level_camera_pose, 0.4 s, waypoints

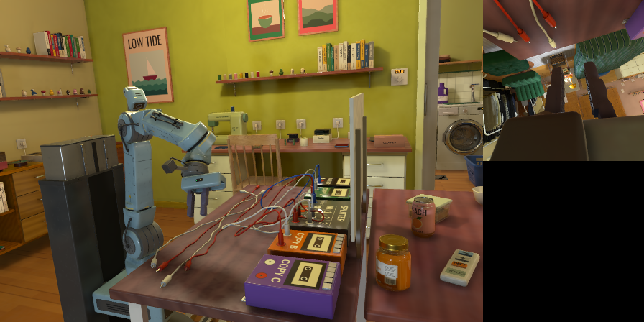R -136 270 815, -6 81 -58, 95 -14 -29, 23. Base. Camera 392, -1 19 98, 100 7 0
R466567454494581442595486471023 B500500500

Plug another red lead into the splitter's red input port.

R461580454492565424599496486023
